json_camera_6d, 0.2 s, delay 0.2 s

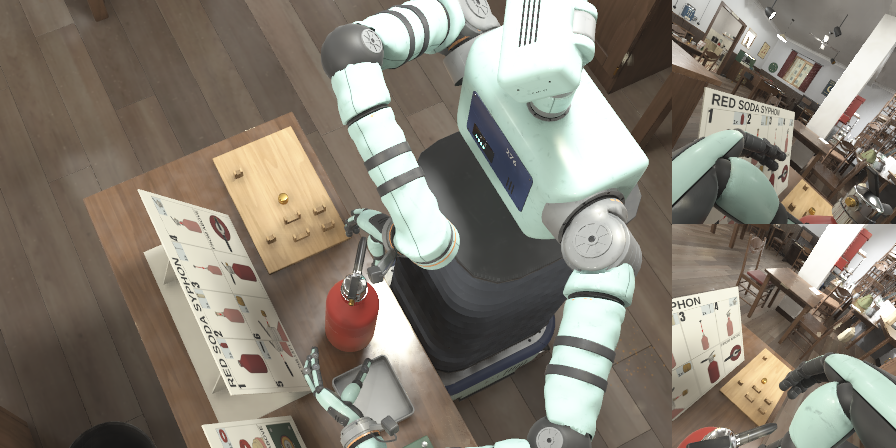R 44 40 1395, -16 52 84, -48 -78 39, 62, tips 13 2 104, 18 76 105, 4 77 105. L 8 228 1451, 18 -82 55, 98 18 -6, 78, tips 12 6 104, 18 -85 105, 3 -84 106. Base. Camera 1677, 2 -40 -91
{"right": {"position": [0.044, 0.040, 1.395], "rotation": [-0.861, 0.346, -0.372, -0.484, -0.782, 0.392], "gripper": 0.062, "thumb": [0.013, 0.002, 0.104], "index": [0.018, 0.076, 0.105], "middle": [0.004, 0.077, 0.105]}, "left": {"position": [0.008, 0.228, 1.451], "rotation": [0.052, -0.551, -0.833, 0.983, 0.178, -0.056], "gripper": 0.078, "thumb": [0.012, 0.006, 0.104], "index": [0.018, -0.085, 0.105], "middle": [0.003, -0.084, 0.106]}, "base": [0.000, 0.000, 0.000]}

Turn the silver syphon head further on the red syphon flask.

{"right": {"position": [0.039, 0.061, 1.414], "rotation": [-0.483, 0.764, -0.427, -0.873, -0.459, 0.165], "gripper": 0.062, "thumb": [0.013, 0.002, 0.104], "index": [0.018, 0.076, 0.105], "middle": [0.004, 0.077, 0.105]}, "left": {"position": [0.008, 0.228, 1.451], "rotation": [0.052, -0.551, -0.833, 0.983, 0.178, -0.056], "gripper": 0.078, "thumb": [0.012, 0.006, 0.104], "index": [0.018, -0.084, 0.105], "middle": [0.003, -0.084, 0.106]}, "base": [0.000, 0.000, 0.000]}
